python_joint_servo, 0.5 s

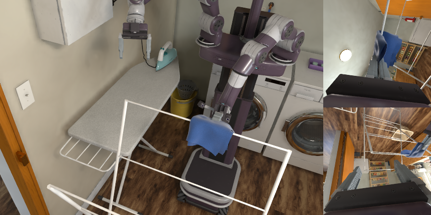R joints 34 20 15 81 52 49 -90, 566 -363 1416, 64 30 -71, -43 90 -1, 94. L joints -28 58 49 52 26 -97 81, 619 1 1261, 91 1 41, 41 0 -91, 7. Torso joints 987. Camera 1424 83 1945, -73 -27 -63, -39 92 5
right.servo_j([0.586, 0.356, 0.265, 1.421, 0.914, 0.864, -1.572])
right.gripper.move(0.094)
left.servo_j([-0.488, 1.017, 0.862, 0.913, 0.450, -1.687, 1.409])
left.gripper.move(0.007)
torso.move(0.987)

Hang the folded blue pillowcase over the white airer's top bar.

right.servo_j([0.585, 0.357, 0.264, 1.419, 0.913, 0.864, -1.570])
left.servo_j([-0.480, 1.082, 0.833, 0.860, 0.438, -1.695, 1.406])
